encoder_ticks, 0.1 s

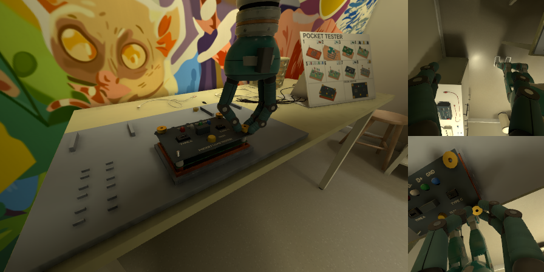R joints 82 86 -64 137 -95 82 4, 357 -252 75, -2 -2 -100, -38 -92 3, 8, tips 0 -14 145, 12 12 146, -12 12 146. L joints 67 131 -28 95 -55 105 -85, 338 506 386, 0 0 -100, 0 -100 0, 126, tips 0 75 145, 12 -74 147, -12 -74 147. Torso joints 396. Base. Head -31 31. Camera 174 -46 206, 73 -44 -51, -52 -86 0
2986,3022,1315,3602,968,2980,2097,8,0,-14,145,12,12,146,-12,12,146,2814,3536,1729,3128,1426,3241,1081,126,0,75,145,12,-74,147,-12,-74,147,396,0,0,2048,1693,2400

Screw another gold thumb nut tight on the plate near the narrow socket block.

2968,3026,1334,3596,976,2977,2410,0,0,-4,141,12,5,143,-12,4,143,2814,3537,1730,3128,1426,3241,1080,126,0,75,145,12,-74,147,-12,-74,147,396,0,0,2048,1695,2400
